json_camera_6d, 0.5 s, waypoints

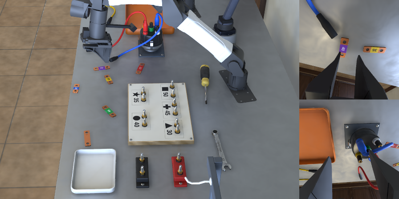R 32 -356 1893, -7 83 56, 22 56 -80, 75. L -156 -152 1797, -15 82 55, 24 57 -79, 33. Camera 1033, 0 -79 -61
{"right": {"position": [0.032, -0.356, 1.893], "rotation": [0.973, -0.068, 0.220, 0.220, 0.559, -0.799], "gripper": 0.075}, "left": {"position": [-0.156, -0.152, 1.797], "rotation": [0.958, -0.012, 0.285, 0.241, 0.571, -0.785], "gripper": 0.033}}

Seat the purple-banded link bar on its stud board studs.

{"right": {"position": [0.032, -0.356, 1.893], "rotation": [0.973, -0.068, 0.220, 0.220, 0.559, -0.799], "gripper": 0.075}, "left": {"position": [-0.170, -0.146, 1.812], "rotation": [0.949, 0.012, 0.316, 0.249, 0.587, -0.770], "gripper": 0.033}}
